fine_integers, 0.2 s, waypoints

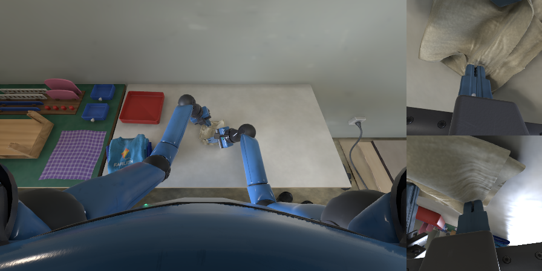R 480 -37 30, 19 65 -73, -86 -25 -45, 2. L 584 -25 32, 9 -45 -89, -18 87 -46, 2. Base. Camera 95 0 813, 47 0 -88, 1 -100 0
48033,-3678,2974,-20280,13040,2626,188,58371,-2498,3151,-3034,29983,-7235,206,0,0,0

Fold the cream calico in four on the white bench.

48445,-2795,2424,-19663,13683,3052,272,58879,-2309,2621,-2102,29886,-6986,333,5,109,1
